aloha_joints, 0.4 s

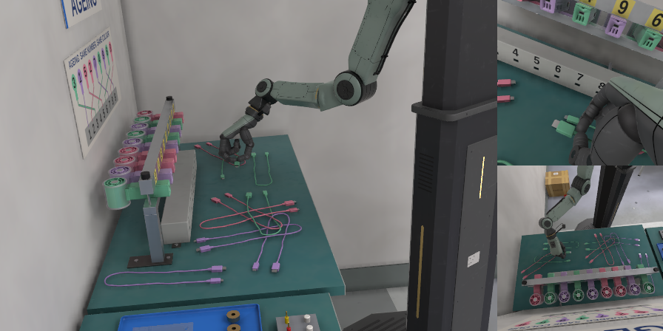R joints -14 16 71 39 -72 -45, 541 270 42, -26 16 -95, 53 85 0, 0, tips 22 45 128, 25 63 131, 8 54 77, -13 51 69. Torso joints 779. Base. Camera -916 1089 713, 80 -47 -38, -53 -84 -7
[-0.246, 0.279, 1.231, 0.673, -1.258, -0.793, 0.00, 0.022, 0.045, 0.128, 0.025, 0.063, 0.131, 0.008, 0.054, 0.077, -0.013, 0.051, 0.069, 0.779, 0.000, 0.000, 0.000]

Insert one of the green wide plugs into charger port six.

[-0.340, 0.141, 1.448, 0.489, -1.096, -0.351, 0.00, 0.023, 0.051, 0.125, 0.026, 0.057, 0.128, 0.008, 0.054, 0.077, -0.013, 0.051, 0.068, 0.779, 0.000, 0.000, 0.000]
